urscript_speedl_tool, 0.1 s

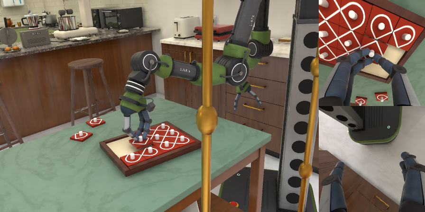R 494 682 1644, 17 90 -41, -93 28 23, 126, tips 0 -75 146, 12 74 147, -12 74 147. L -97 426 837, 5 100 2, -70 5 -71, 2, tips 0 10 146, 12 -12 148, -12 -5 145. Base. Camera 1293, -3 36 93, 100 7 0

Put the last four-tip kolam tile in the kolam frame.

speedl(in_tool([0.000, 0.000, 0.000, 0.00, 0.00, 0.00]), a=5) # right
rq_move(0) # right
set_thumb([0.000, 0.000, 0.000]) # right
set_index([0.000, 0.000, 0.000]) # right
set_middle([0.000, 0.000, 0.000]) # right
speedl(in_tool([-0.002, 0.006, 0.029, 0.00, 0.00, 0.00]), a=5) # left
rq_move(255) # left
set_thumb([0.000, 0.000, 0.000]) # left
set_index([0.000, 0.000, 0.000]) # left
set_middle([0.000, 0.000, 0.000]) # left
set_base([0.000, 0.000, 0.00])
